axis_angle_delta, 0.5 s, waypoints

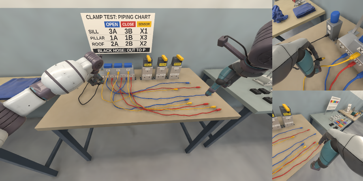R 540 -392 258, 14 17 -98, 50 -86 -7, 60, tips 22 3 153, 21 113 154, 9 54 92. L 867 248 73, 22 -30 -93, -13 -95 27, 0, tips 24 -42 133, 28 -69 136, 9 -56 78. Base. Head -4 40. Camera 227 -6 531, 76 -5 -64, -7 -100 0

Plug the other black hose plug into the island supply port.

right position: 0.0 0.0 0.0; rotation: 0.34 0.06 -0.94 0.8; gripper: 6.1; thumb: 0.0 0.0 0.0; index: 0.0 0.0 0.0; middle: 0.0 0.0 0.0
left position: 4.1 1.0 -4.3; rotation: -0.10 0.16 0.98 7.5; gripper: 0.0; thumb: 0.1 -0.8 -0.3; index: 0.1 0.8 -0.5; middle: 0.0 0.1 0.1
base: 0.0 0.0 0.0
